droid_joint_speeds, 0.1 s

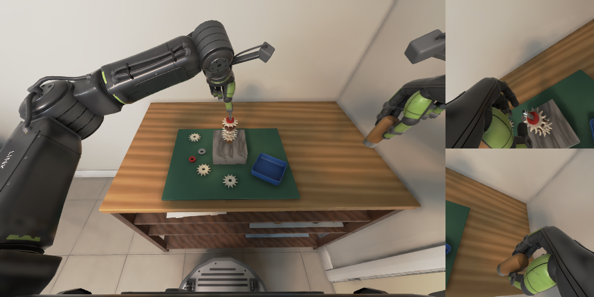R joints 132 82 -97 129 -98 100 -114, 370 -360 1109, 0 1 -100, 91 -41 0, 19, tips 15 28 124, 24 65 126, 6 60 124, -10 43 56, -22 42 51. L joints 94 16 -76 91 60 -88 75, 541 -26 1050, -1 -13 -99, -100 0 1, 16, tips 17 -25 106, 17 -69 107, 6 -43 74, -10 -40 66, -22 -39 60. Torso joints 383. Base. Head 0 49. Camera 101 -3 1349, 66 0 -75, 0 -100 0

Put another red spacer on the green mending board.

[0.00, 0.00, 0.00, 0.00, 0.00, 0.00, 0.00, 0.96, 0.000, 0.000, 0.000, 0.000, 0.000, 0.000, 0.000, 0.000, 0.000, 0.000, 0.000, 0.000, 0.000, 0.000, 0.000, 0.00, -0.04, 0.01, -0.14, -0.01, 0.05, -0.09, 0.82, 0.000, 0.000, 0.000, 0.000, 0.000, 0.000, 0.000, 0.000, 0.000, 0.000, 0.000, 0.000, 0.000, 0.000, 0.000, 0.000, 0.000, 0.000, 0.00, 0.00, 0.00]
